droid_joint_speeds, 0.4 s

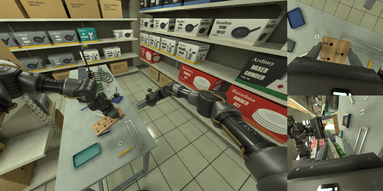R joints 80 9 -99 47 -36 70 -67, 592 41 1021, -41 87 -27, 39 -10 -91, 45. L joints 105 34 -119 116 -49 -19 116, 560 181 986, 42 -21 -88, -74 -65 -20, 80. Torso joints 778. Base. Camera 136 1 1485, 78 1 -63, 1 -100 0

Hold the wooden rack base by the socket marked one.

[-0.07, -0.08, 0.06, 0.03, 0.01, -0.14, 0.02, 0.59, 0.04, -0.26, 0.04, 0.13, -0.01, -0.20, -0.08, 0.37, 0.003, 0.000, 0.000, 0.000]
